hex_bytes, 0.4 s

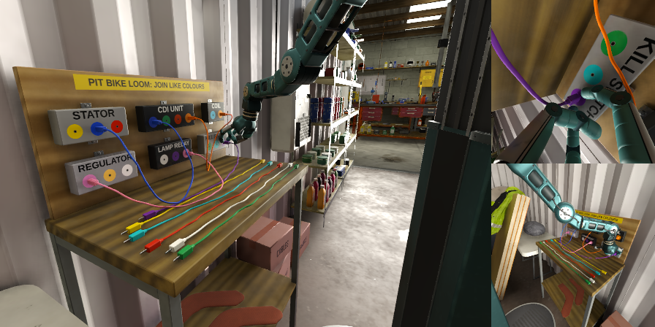R -80 186 1025, -64 63 44, -51 -78 36, 35, tips 0 30 107, 21 12 150, -20 12 151. Base. Camera 267, 0 27 96, 100 2 0

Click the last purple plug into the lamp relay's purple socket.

77B6284BA8058647A8C588008008007C27DB81B84D7DA80E800800800
